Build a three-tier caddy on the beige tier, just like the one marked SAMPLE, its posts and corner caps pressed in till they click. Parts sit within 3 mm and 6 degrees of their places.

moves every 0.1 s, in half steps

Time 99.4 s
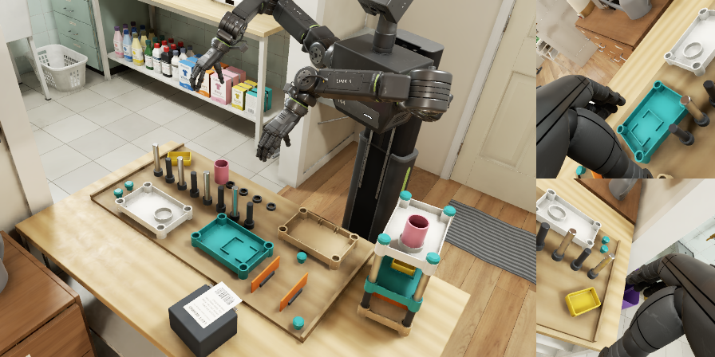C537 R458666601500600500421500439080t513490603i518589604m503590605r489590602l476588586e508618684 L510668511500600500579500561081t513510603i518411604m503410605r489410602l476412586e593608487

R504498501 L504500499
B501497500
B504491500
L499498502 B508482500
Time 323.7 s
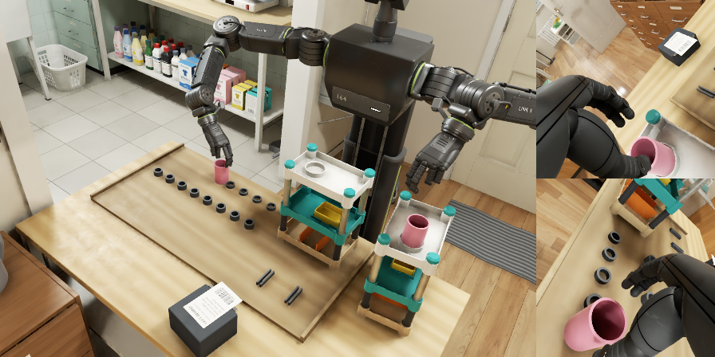C537 R471710558500600500563500422066t513500605i519579606m505579606r492534555l482533550e472637641 L585640444500600500578500563040t513487604i520435605m505434606r491466556l482467550e670618485

R504536501
R502538501t500505500i500496500m500496500
R502534501t500505500i500496500m501495500
R502524501i500496500
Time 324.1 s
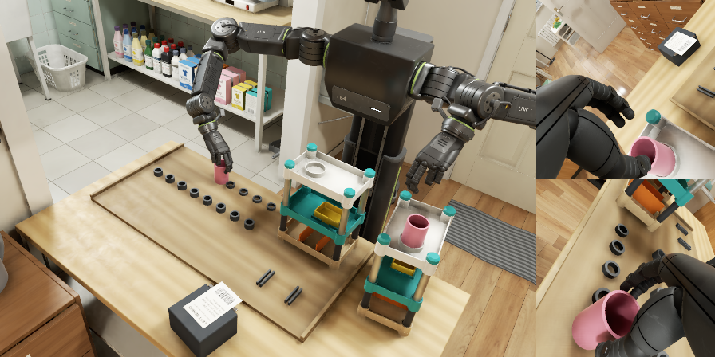C537 R471717558500600500563500422055t513506605i519574606m505573606r492534555l482533550e471638638 L585640444500600500578500563040t513487604i520435605m505434606r491466556l482467550e670618485

R501514503500500500500t499504500i501496500m500495500
Rt499504500i501496500m500495500
Rt500504500i500496500m500495500
Rt500504500i500495500m500494500
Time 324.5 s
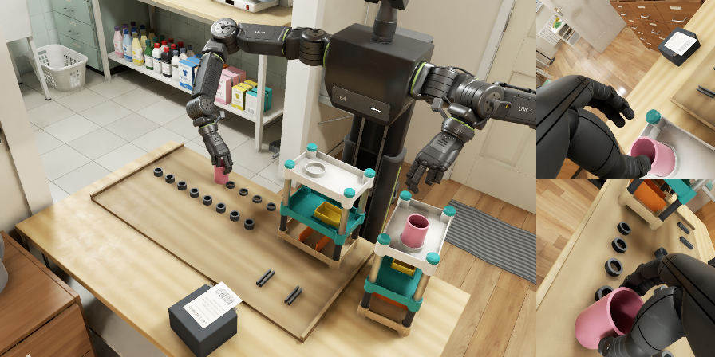C537 R471718558500600500563500422046t513510605i520569606m505568606r492534555l482533550e471638637 L585640444500600500578500563040t513487604i520435605m505434606r491466556l482467550e670618485

Rt500504500i500495500m500494500
Rt500499500i500495500m500499499
Ri500495500
Rt500504500i500499500m500497499
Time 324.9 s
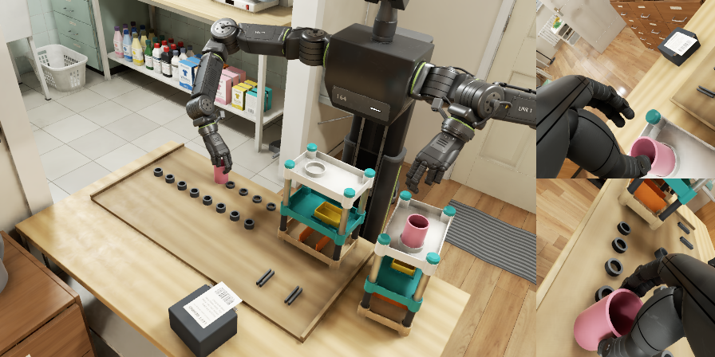C537 R471718558500600500563500422045t512508605i520565606m505566605r492534555l482533550e471638637 L585640444500600500578500563040t513487604i520435605m505434606r491466556l482467550e670618485

Rt501511499i499498499m500494499r500500498l501500499
R502494501t501515498i499496499m500493499l501500498
R502476501i499495499r500500497
R508450496500502500500i500494499m500492498l501500498
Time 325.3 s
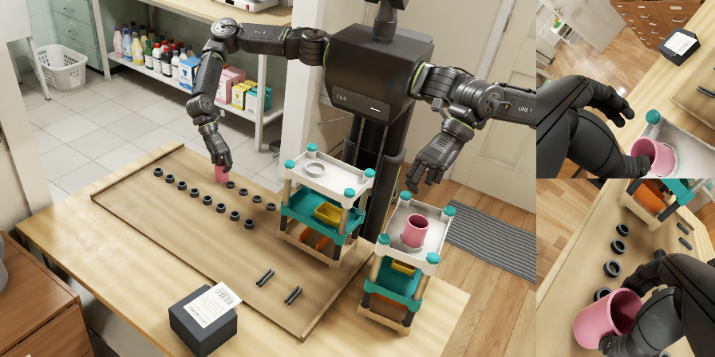C537 R471716558500600500563500422042t513511604i520566605m505566605r492534553l482533548e471638637 L585640444500600500578500563040t513487604i520435605m505434606r491466556l482467550e670618485

R520420486500508500500r500500498l501500498
R532400473500514500500r500500498
R546390458500520500500r500500498l500500498
R557392450500526500500
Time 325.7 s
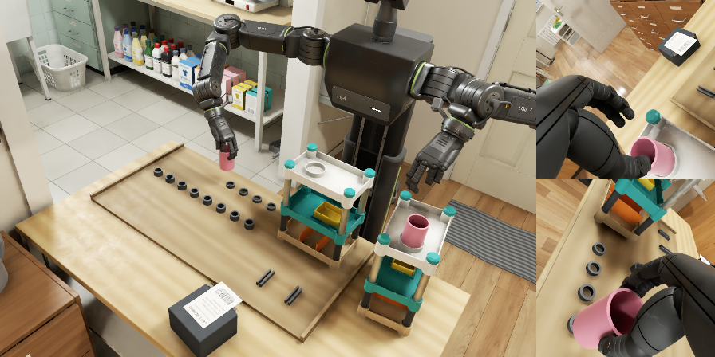C537 R477699553500600500555501417042t513511604i521565605m505565605r492534551l483533546e472635641 L585640444500600500578500563040t513487604i520435605m505434606r491466556l482467550e670618485

R566398442500528500500r499500498l500500498
R569402439499530497500
R572406436499532497500e484470454
R573410434499534497500i499495500r500501498l500501499e481464439
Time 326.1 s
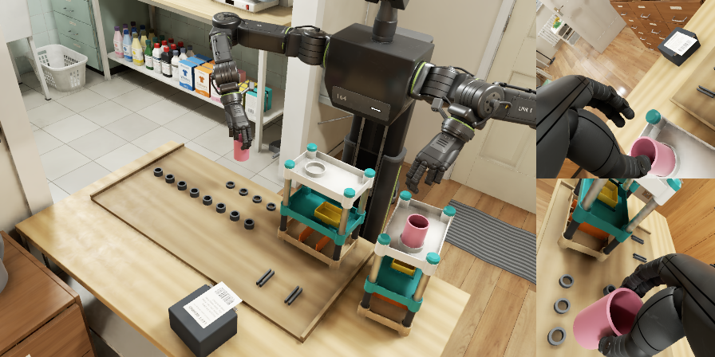C537 R489681541500600501539501408042t513511604i521565605m506565605r491534549l482533544e470632637 L585640444500600500578500563040t513487604i520435605m505434606r491466556l482467550e670617485

R576414433498536499500e480456428
R578416431498536499500e483452414
R581418430498536499500
R581422428498536499500
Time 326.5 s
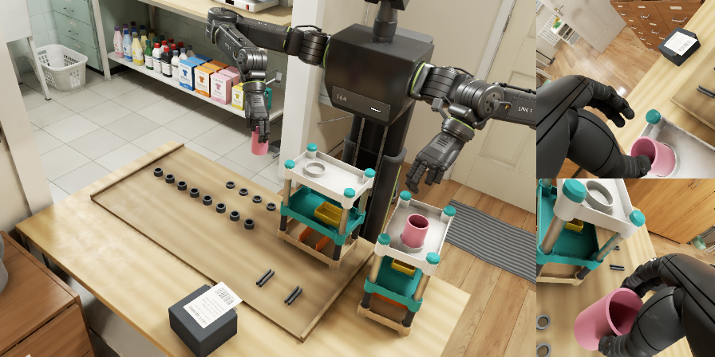C537 R502667529499600500518500402042t513511604i520565605m505565605r492535548l482534543e467623622 L585640444500600500578500563040t513487604i520435605m505434606r491466556l482467550e670618485

R584426427498538499500
R584430425498538499500
R587434424499540497500e532422367
R588438422498540499500
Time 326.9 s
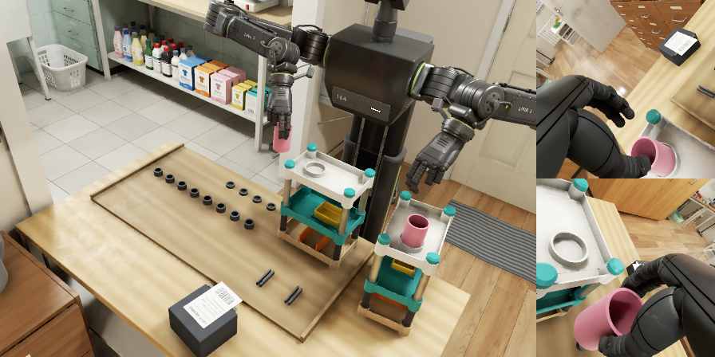C537 R517654515500600500494500400042t513511604i520565605m505565605r492535548l482534543e469611600 L585640444500600500578500563040t513487604i520435605m505434606r491466556l482467550e670618485

R591448419498542499500
R592460421498542499500e585416374
R583482429498536499500e596414397
R565502444498530499500e588432420
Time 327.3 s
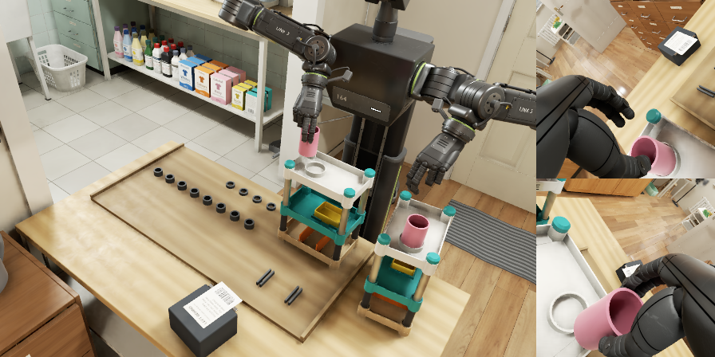C537 R533649500500600500471500404042t513511604i520565605m505565605r492535548l482534543e483596577 L585640443500600500578500563040t513487604i520435605m505434606r491466556l482467550e670618485

R542524463498520499500e558470441
R521536482498512499500
R506530494
hold
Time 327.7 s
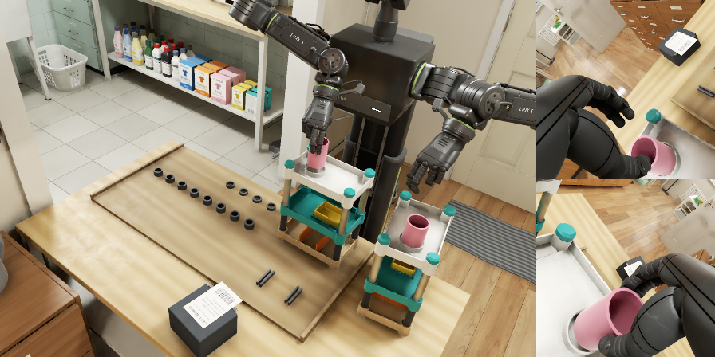C537 R537654496500600500464500407042t513511604i520565605m505565605r492535548l482534543e490593569 L585640443500600500578500563040t513487604i520435605m505434606r491466556l482467550e670617485

hold
hold
hold
hold
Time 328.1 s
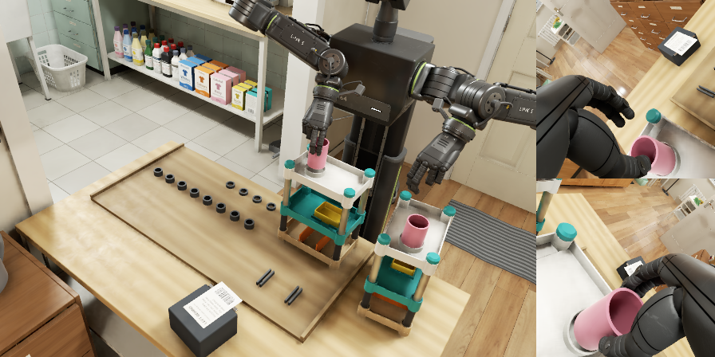C537 R537654496500600500464500407042t513511604i520565605m505565605r492535548l482534543e491593569 L585640443500600500578500563040t513487604i520435605m505434606r491466556l482467550e670618485

hold
R496498505
hold
R498498506
hold
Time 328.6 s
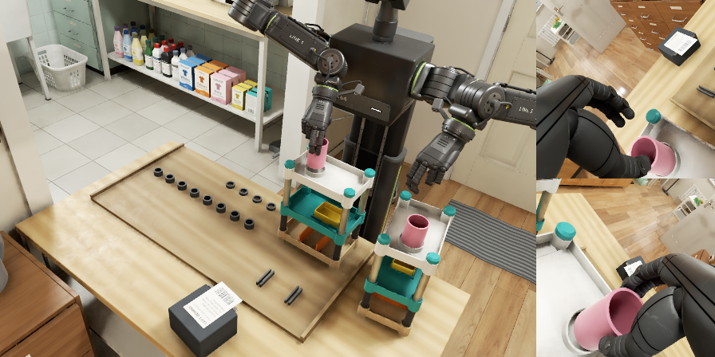C537 R537654497500600500464500407042t513511604i520565605m505565605r492535548l482534543e490593569 L585640443500600500578500563040t513487604i520435605m505434606r491466556l482467550e670618485

hold
hold
R499506502
R501510503501502498500
R501512503
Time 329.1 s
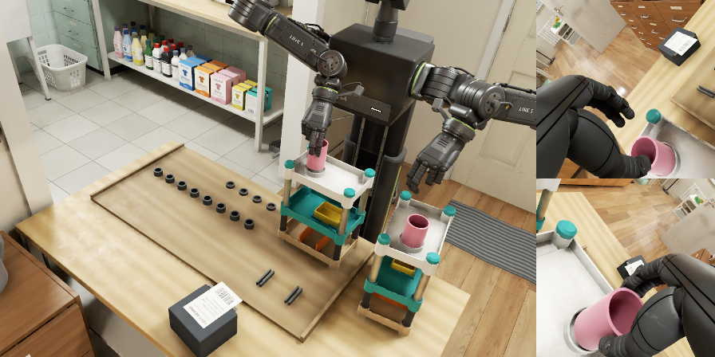C537 R537655497500600500464500407042t513511604i520565605m505565605r492535548l482534543e490594569 L585640443500600500578500563040t513487604i520435605m505434606r491466556l482467550e670618485

R501512503
R499514502t499513498r500501499l500501499
R499516502
R501520504
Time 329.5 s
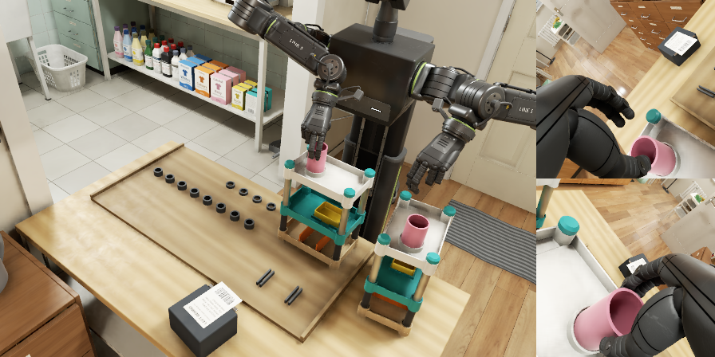C537 R537658496501600500463500407042t512511604i520565605m505565605r492535547l482535543e490595568 L585640443500600500578500563040t513487604i520435605m505434606r491466556l482467550e670618485

R501520504
R501514504
hold
Rt501513499r500501500
hold
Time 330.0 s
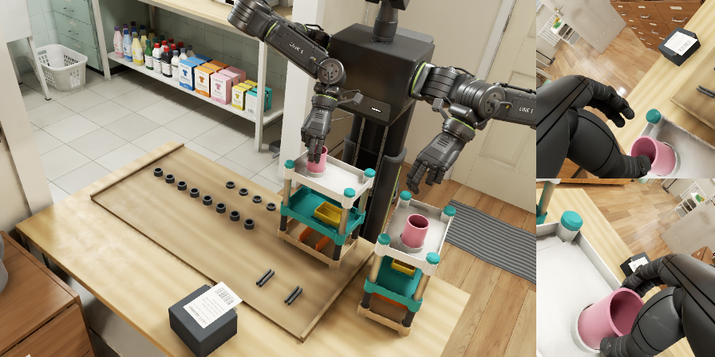C537 R537660496501600500463500407042t512511604i520565605m505565605r492536547l482535543e490596567 L585640443500600500578500563040t513487604i520435605m505434606r491466556l482467550e670618485

hold
R499500504t501507500i500497500m500496500
R499498504t500500499i500500501m500499500r500499500
Rt500499500i500501500m500501500
R499496502t500499500i500502500m500502500
R499482504t500498500i500502499m500502500
R499464504t500498500i500503500m500503500
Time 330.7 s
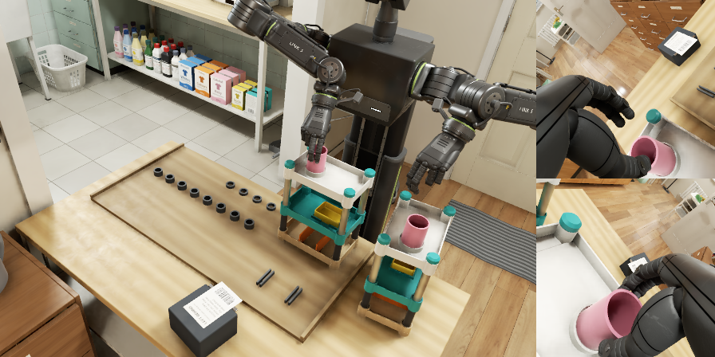C537 R537658496501600500463500407047t512508604i521568605m506568605r492535547l482535543e490596567 L585640443500600500578500563040t513487604i520435605m505434606r491466556l482467550e670618485

R494452513t500494500i500508500m500508500r500500502l500499503e499478523
R485446520t501495500r500499503e493476533
R467444542t501497500r500499506l500499505e479478556
R450442559e472472581
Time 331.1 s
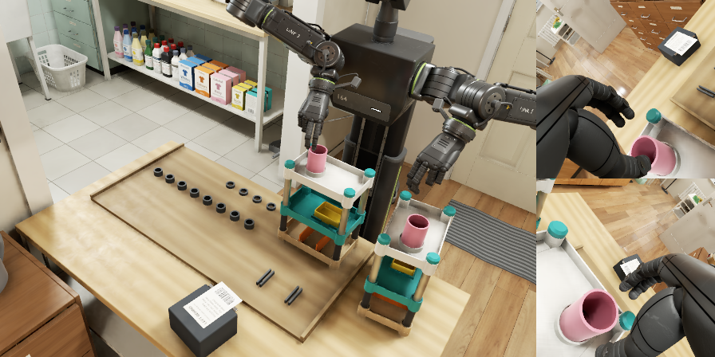C537 R534649501501600500463500407059t512503604i521575606m506575605r492534552l482534547e488592573 L585640443500600500578500563040t513487604i520435605m505434606r491466556l482467550e670618485

R436444576i499500500l500500501e469470604
R431448584r500500502l500500501e466482613
R431458586499500502500l500500501
R435468579r500500502l501499503
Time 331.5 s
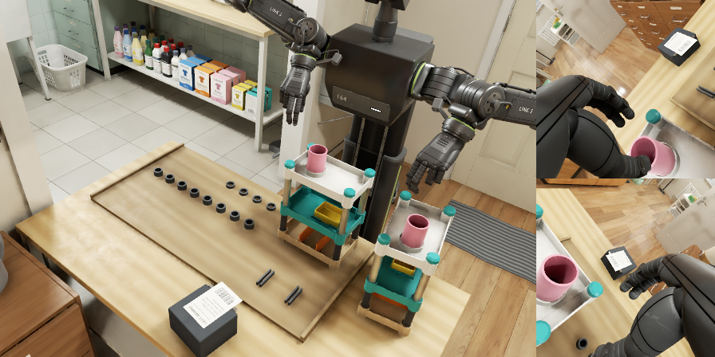C537 R522640514500600499463499407059t513503604i520575606m506575605r492534554l482533548e482588593 L585640444500600500578500563040t513487604i520435605m505434606r491466556l482467550e670618485

R447484562
R462496544l500500501
R481502525
R492502512502500501500
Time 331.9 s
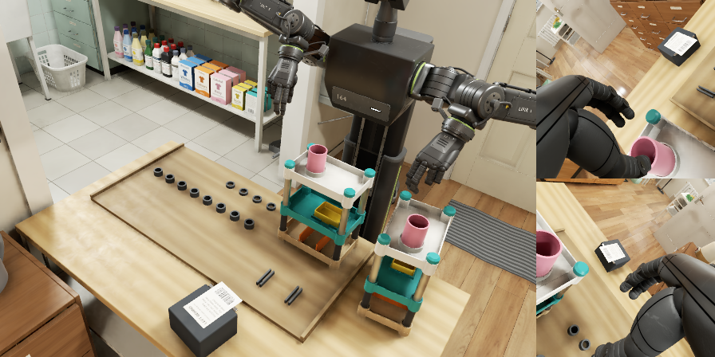C537 R515639521500600499463499407059t513503604i520575606m506575605r492534555l482533550e477592604 L585640444500600500578500563040t513487604i520435605m505434606r491466556l482467550e670618485

hold
hold
hold
hold
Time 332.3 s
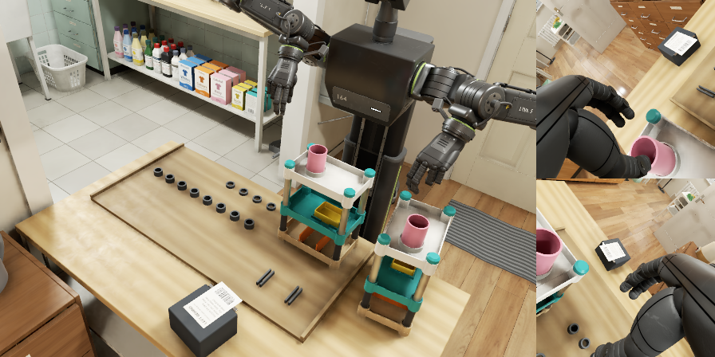C537 R515640522500600500463500407059t513503604i520575606m506575605r492534555l482533550e477592604 L585640444500600500578500563040t513487604i520435605m505434606r491466556l482467550e670618485

hold
hold
hold
hold
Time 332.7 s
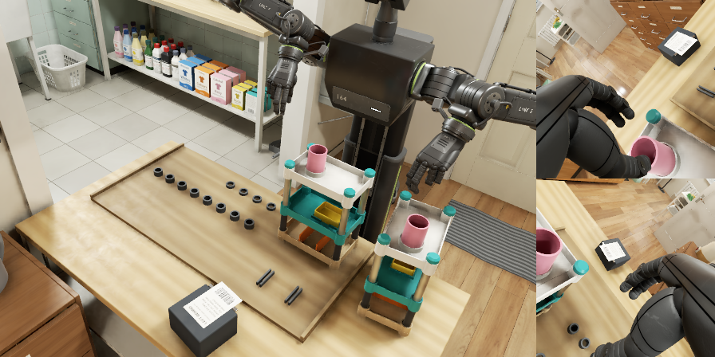C537 R515640522500600500463500407059t513503604i520575606m506575605r492534555l482533550e477592604 L585640444500600500578500563040t513487604i520435605m505434606r491466556l482467550e670618485

hold
hold
hold
hold
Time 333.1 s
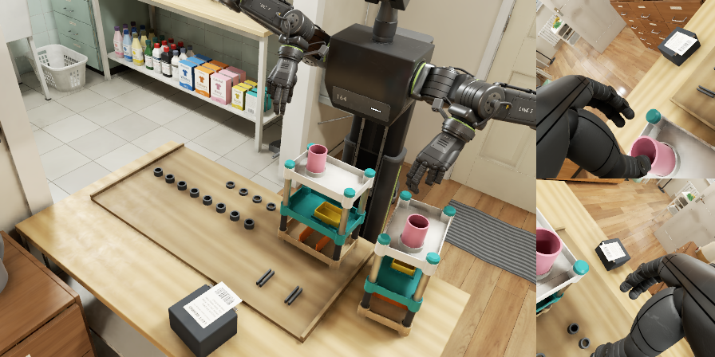C537 R515640522500600500463500407059t513503604i520575606m506575605r492534555l482533550e477592604 L585640444500600500578500563040t513487604i520435605m505434606r491466556l482467550e670618485

done
